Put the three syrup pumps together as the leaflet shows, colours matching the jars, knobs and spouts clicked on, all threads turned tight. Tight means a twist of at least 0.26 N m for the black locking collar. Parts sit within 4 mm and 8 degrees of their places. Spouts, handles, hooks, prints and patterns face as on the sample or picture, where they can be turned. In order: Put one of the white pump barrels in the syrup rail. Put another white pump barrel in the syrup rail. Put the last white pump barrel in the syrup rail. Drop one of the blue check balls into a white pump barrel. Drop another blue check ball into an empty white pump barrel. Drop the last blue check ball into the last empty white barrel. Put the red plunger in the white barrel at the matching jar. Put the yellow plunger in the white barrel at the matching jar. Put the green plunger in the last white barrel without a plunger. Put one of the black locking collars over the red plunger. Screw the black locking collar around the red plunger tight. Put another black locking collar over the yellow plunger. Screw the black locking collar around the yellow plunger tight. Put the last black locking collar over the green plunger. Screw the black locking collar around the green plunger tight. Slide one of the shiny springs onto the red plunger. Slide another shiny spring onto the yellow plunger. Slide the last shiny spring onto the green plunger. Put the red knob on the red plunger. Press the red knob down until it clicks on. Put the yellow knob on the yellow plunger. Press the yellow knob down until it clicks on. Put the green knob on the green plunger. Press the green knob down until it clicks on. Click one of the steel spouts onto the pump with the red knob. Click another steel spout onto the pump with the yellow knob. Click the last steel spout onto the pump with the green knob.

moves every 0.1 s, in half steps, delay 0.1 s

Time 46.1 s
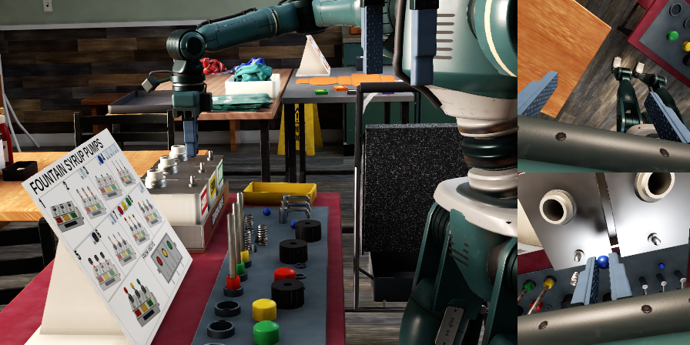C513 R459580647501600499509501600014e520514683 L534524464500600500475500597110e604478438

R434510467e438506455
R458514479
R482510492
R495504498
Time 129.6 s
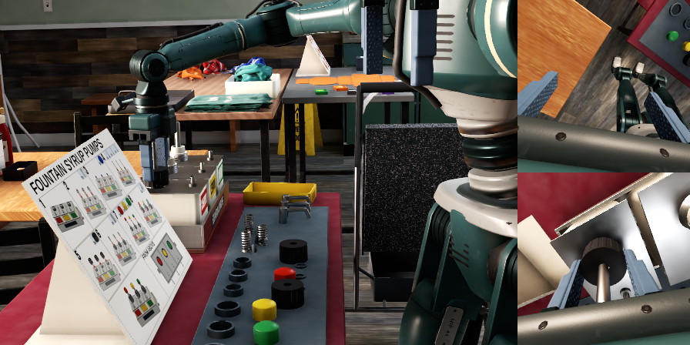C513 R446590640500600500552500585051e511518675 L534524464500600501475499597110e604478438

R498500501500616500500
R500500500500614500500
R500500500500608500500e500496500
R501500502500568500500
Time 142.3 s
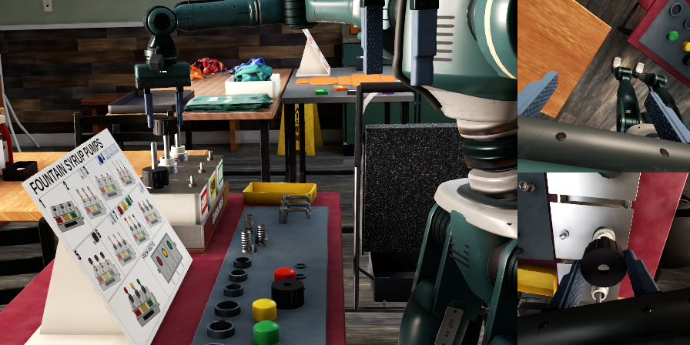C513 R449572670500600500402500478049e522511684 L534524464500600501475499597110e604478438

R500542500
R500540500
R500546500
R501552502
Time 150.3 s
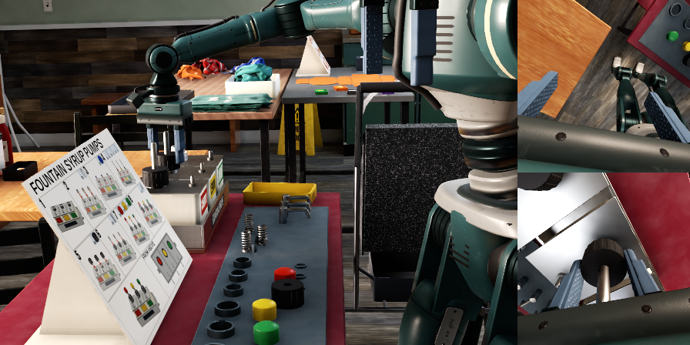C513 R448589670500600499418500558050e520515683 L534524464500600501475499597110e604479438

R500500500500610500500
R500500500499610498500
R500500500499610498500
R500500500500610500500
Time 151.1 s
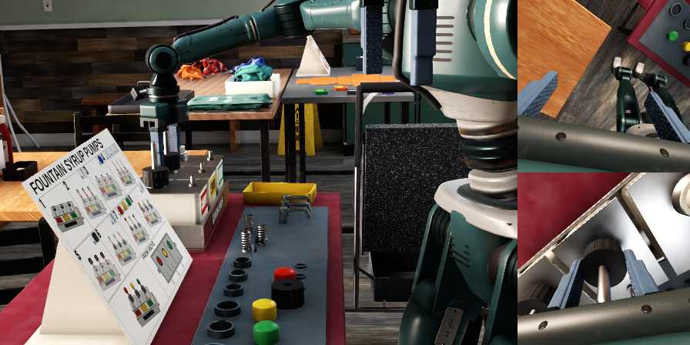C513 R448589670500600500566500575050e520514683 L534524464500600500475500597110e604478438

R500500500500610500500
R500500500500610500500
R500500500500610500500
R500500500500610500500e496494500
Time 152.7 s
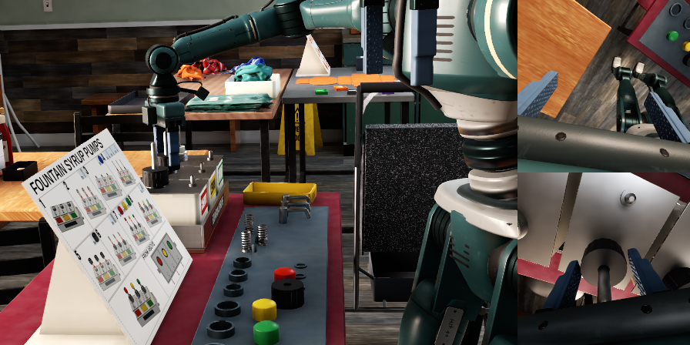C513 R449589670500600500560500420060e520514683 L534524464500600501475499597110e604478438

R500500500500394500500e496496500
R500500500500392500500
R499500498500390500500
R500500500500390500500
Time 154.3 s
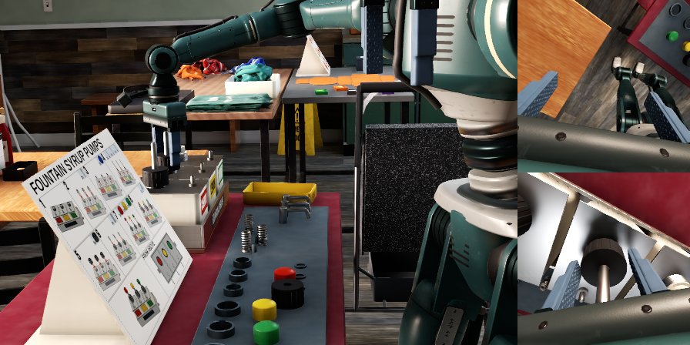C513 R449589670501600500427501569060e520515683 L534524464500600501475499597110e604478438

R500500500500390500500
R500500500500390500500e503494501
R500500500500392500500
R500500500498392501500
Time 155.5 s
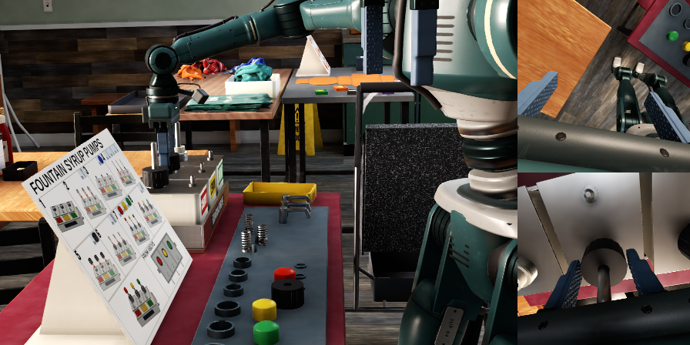C513 R448589670500600500502500400051e520515683 L534524464500600501475499597110e604478438

R500500500500546500500
R500500500500588500500
R500500500500606500493
R500500500500610500504e503494501
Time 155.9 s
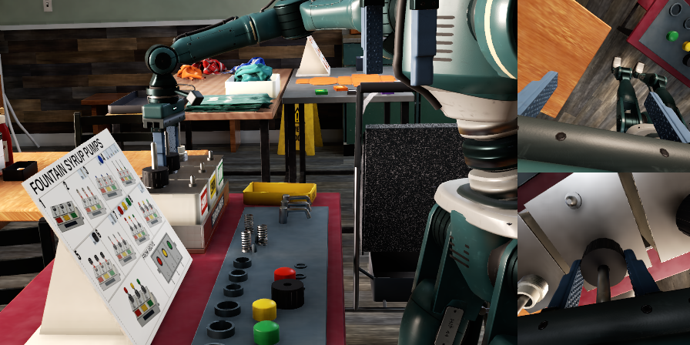C513 R448589670501600500449500414050e520515683 L534524464500600501475500597110e604478438

R500500500500610500500
R500500500500610500500
R500500500500610500500
R500500500500610500500
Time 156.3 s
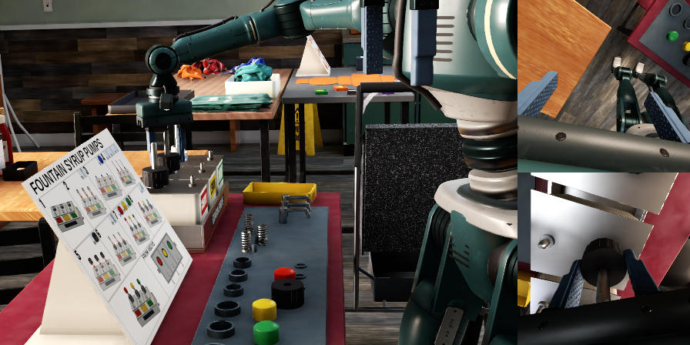C513 R449589670501600499402500480050e520515683 L534524464500600501475499597110e604479438

R500500500500610500500e498492501
R500500500500610500500
R500500500500610500500
R500500500500610500500
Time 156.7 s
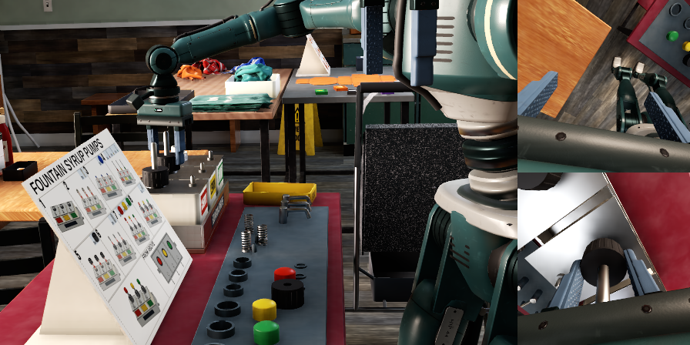C513 R449590670500600499419501559050e520514683 L534524464500600501475499597110e604479438

R500500500500610500500
R500500500500610500500
R500500500500610500500
R500500500500610500500e496494500
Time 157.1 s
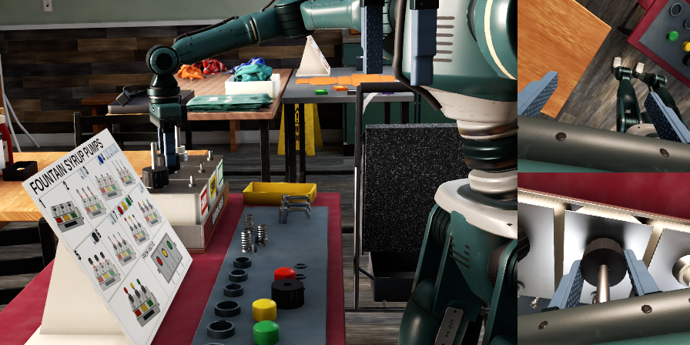C513 R449590670500600499490501599050e520515683 L534524464500600501475500597110e604479438

R500500500500608500500
R500500500499610498500
R500500500499610498500
R500500500500610500500
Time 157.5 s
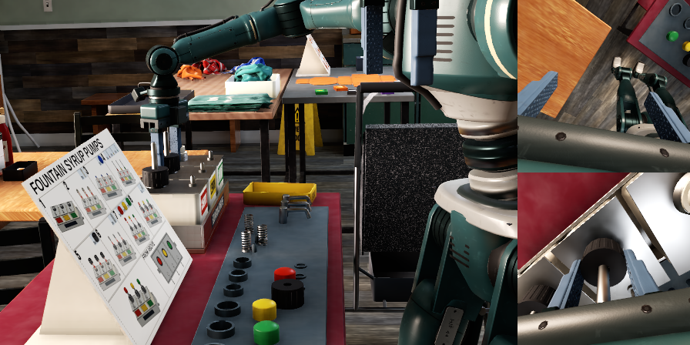C513 R449590670500600499567500575050e520514683 L534524464500600500475500597110e604479438

R500500500500610500500
R500500500500610500500
R500500500499610498500e497496499
R500500500499610498500
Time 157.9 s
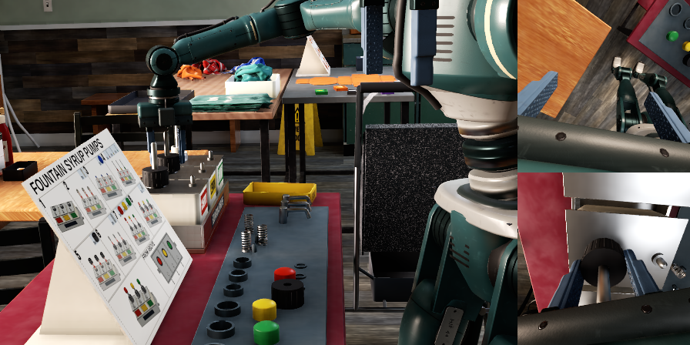C513 R449590670500600499600500501050e520514683 L534524464500600501475499597110e604479438

R500500500499610498500
R500500500499610498500
R500500500499608498500
R500500500499602498500e497494499
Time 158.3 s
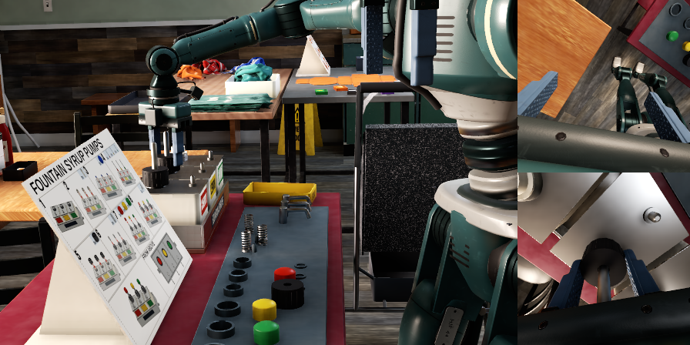C513 R448590670500600500568500427050e520515683 L534524464500600501475499597110e604479438

R500500500499564498500
R500500500499522498500
hold
hold
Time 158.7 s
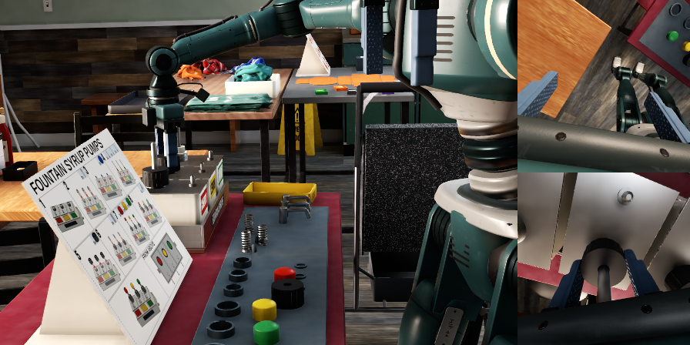C513 R448590670500600500544500410050e520514683 L534524464500600501475499597110e604479438

R500500500500498500510
R500500500500488500500
R502500499499450498500
R502500499499412498500
R500500500500394500500
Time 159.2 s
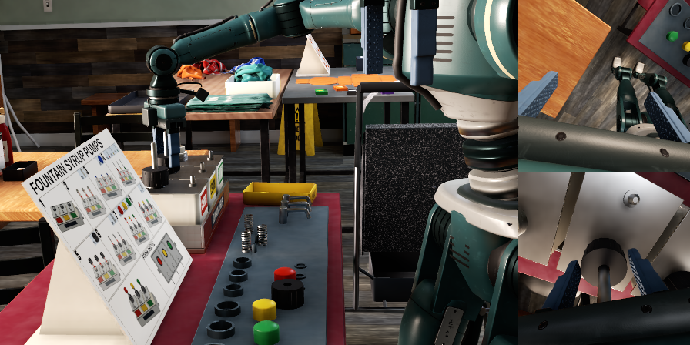C513 R449590670501600500566499425060e520514683 L534524464500600501475499597110e604479438

R500500500500390500500
R500500500500390500500e503496501
R500500500500390500500
R500500500500390500500
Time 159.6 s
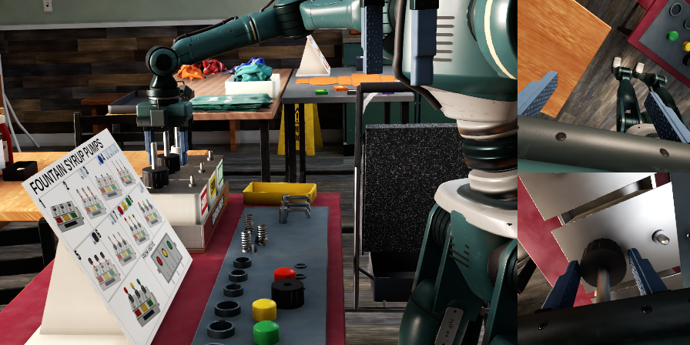C513 R449590670500600500600500498060e520514683 L534524464500600500475500597110e604478438

R501500502499390498500
R501500502499390498500
R499500498500392500500e500496500
R499500498500392500500
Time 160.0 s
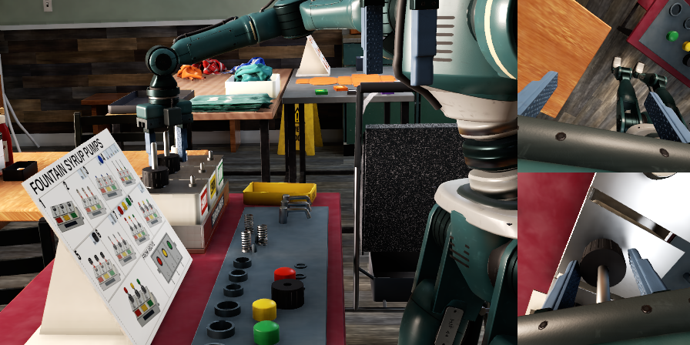C513 R449590670501600500568500573060e520514683 L534524464500600501475499597110e604478438

R500500500498390501500
R501502502500390500500
R498500501500390500500
R500500500500390500500e496496500
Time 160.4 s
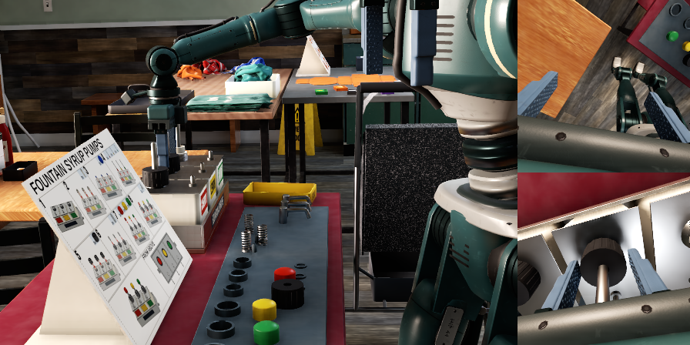C513 R449590670500600500492500600060e520515683 L534524464500600501475499597110e604478438

R500500500500390500500
R500498500500390500500
R500500500500390500500
R500502500500392500500
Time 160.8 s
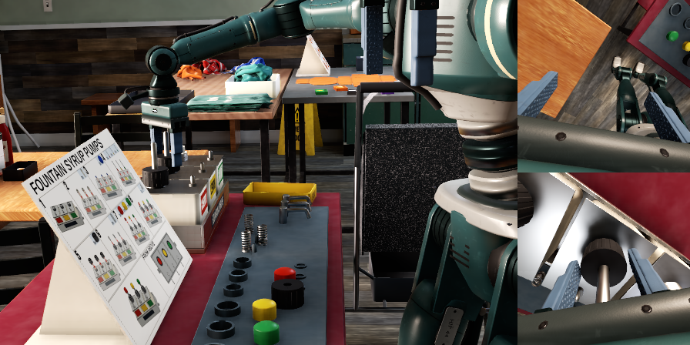C513 R449590670500600500420501561060e520515683 L534524464500600501475499597110e604479438

R500500500500392500500
R500500500500390500500e500496500
R500500500500390500500
R500500500500390500500
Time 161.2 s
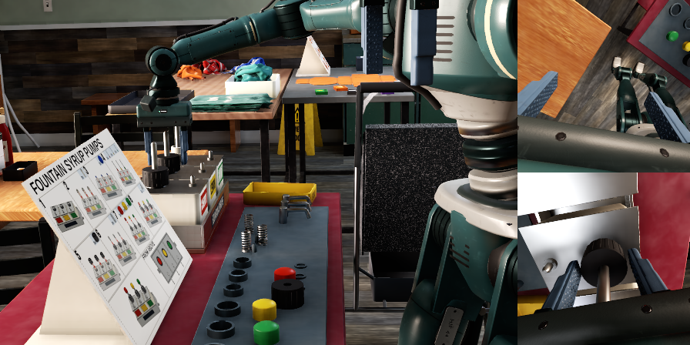C513 R449590670500600500402500482060e520515683 L534524464500600500475500597110e604478438

R500500500500390500500
R500500500500390500500
R500500500500390500500
R500500500500392500500e503494501
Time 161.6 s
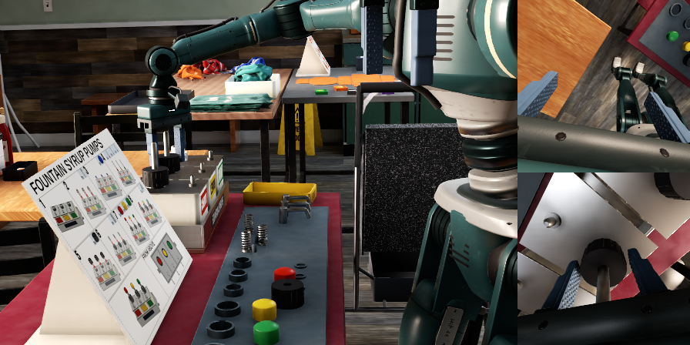C513 R448590670500600500448500415060e520515683 L534524464500600501475499597110e604478438

R500500500498400501486
R500500500500438500500
R501500502500488500500
R500500500500542500492
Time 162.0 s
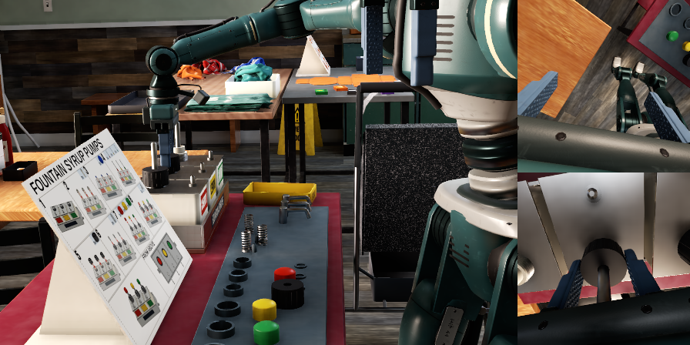C513 R449590670500600499502499400050e520515683 L534524464500600501475499597110e604478438

R500500500500584500500
R500500500500600500500
R500500500500602500504
R500500500500602500500e496494500
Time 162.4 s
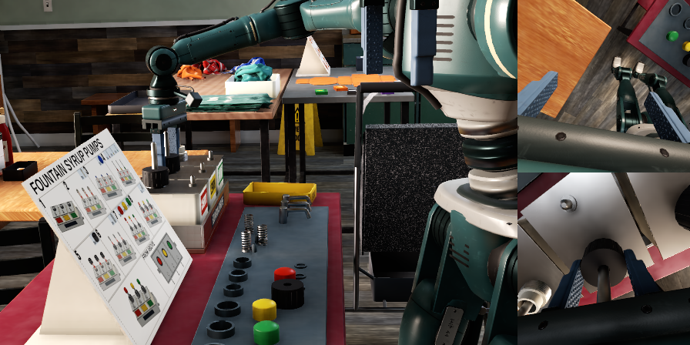C513 R449590670500600499444500417050e520515683 L534524464500600501475499597110e604478438

R500500500500604500500
R500500500500604500500
R500500500500602500500
R500500500500602500500
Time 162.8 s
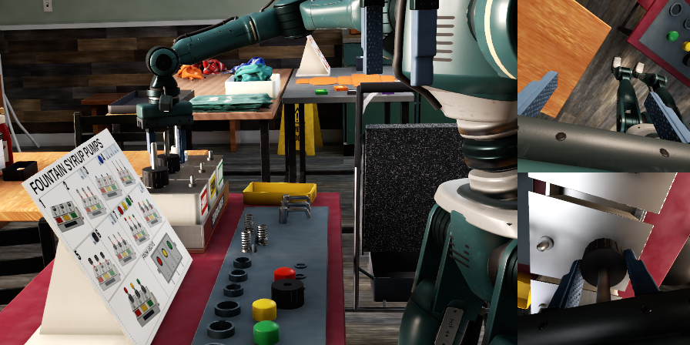C513 R449590670500600500402500480050e520515683 L534524464500600501475499597110e604478438

R500500500500604500500
R500500500500602500500e496494500
R500500500500602500500
R500500500500608500500
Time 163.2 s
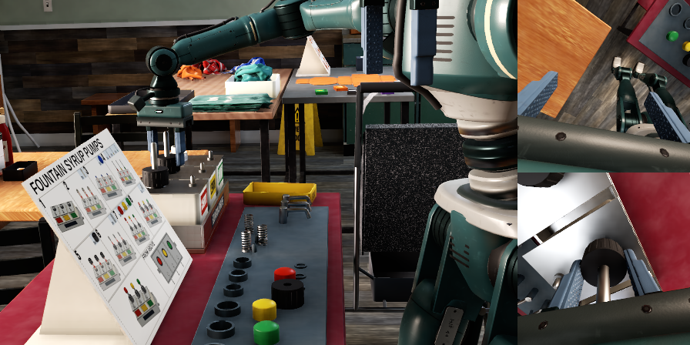C513 R448590670500600500415500553051e520514683 L534524464500600501475499597110e604479438

R500502500500608500500
R500502500500610500500
R503502501500608500500
R500502500500610500500
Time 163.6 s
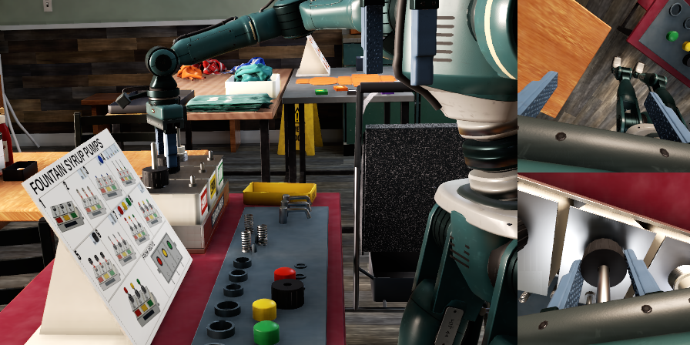C513 R448590670501600500476500597051e520515683 L534524464500600501475499597110e604479438

R500500500500608500500e500496500
R500500500500610500500
R498500501501610502500
R500500500500610500500
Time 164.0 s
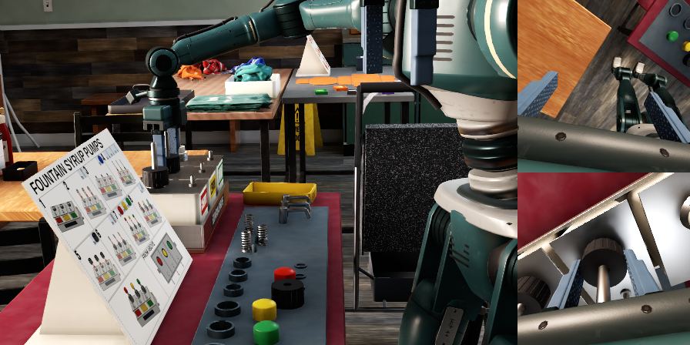C513 R449590670500600500551500586051e520515683 L534524464500600500475500597110e604478438

R500500500500608500500
R500502500500610500500e496492500
R502502499500608500500
R500500500500610500500
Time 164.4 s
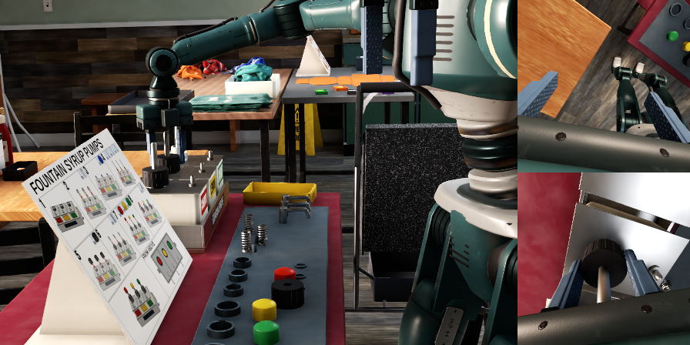C513 R449590670500600500597500525051e520514683 L534524464500600501475499597110e604479438

R501500502500610500500
R501500502500610500500
R501502502500602500500
R500500500500566500500
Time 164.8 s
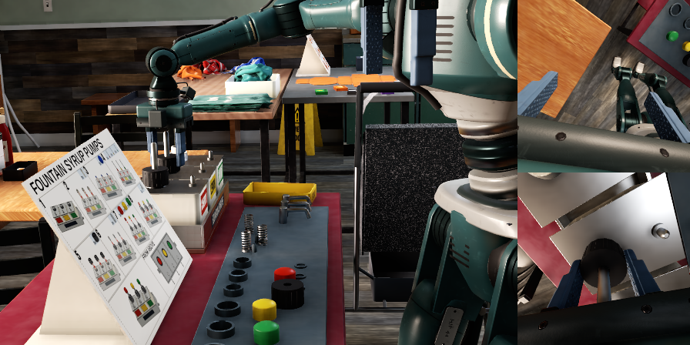C513 R449591670500600500587500450051e520514683 L534524464500600501475499597110e604478438

R500500500500528500500
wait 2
R500500500500498500500
R500500500500490500500
R500500500500488500500
